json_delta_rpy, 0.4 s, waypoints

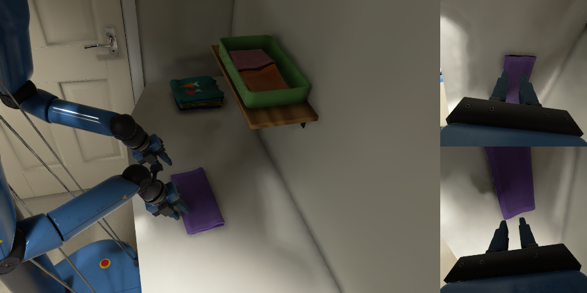R 401 -82 906, 50 3 -86, 86 4 50, 26. L 383 125 906, 50 3 -86, 86 4 50, 26. Base. Camera 304 -658 1759, 24 68 -70, 96 -27 7

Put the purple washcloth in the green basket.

{"right": {"position": {"x": 6.2, "y": 7.2, "z": 1.5}, "rotation": {"roll": -2.8, "pitch": 2.2, "yaw": 6.2}, "grip": 0.36}, "left": {"position": {"x": 5.0, "y": 9.6, "z": 5.3}, "rotation": {"roll": -2.6, "pitch": -0.8, "yaw": -0.5}}, "base": {"forward": 0.0, "left": -0.1, "turn_left": 0.0}}
